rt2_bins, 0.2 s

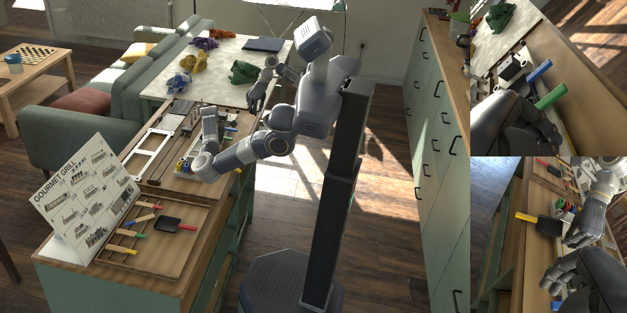R 364 -313 160, 0 0 -100, 26 97 0, 31, tips 14 24 124, 23 69 126, 6 70 125, -10 40 66, -21 39 59. L 468 -102 73, 5 1 -100, -16 99 0, 0, tips 15 -45 123, 23 -51 125, 5 -50 125, -10 -40 64, -21 -39 58. Base. Camera -255 1375 1154, 32 -75 -58, -91 -41 3

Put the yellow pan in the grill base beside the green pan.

0 128 128 128 128 128 128 173 128 128 128 128 128 128 128 128 128 128 128 128 128 128 128 118 135 140 130 121 123 196 126 157 133 130 108 131 128 106 131 128 128 130 128 128 129 128 128 128
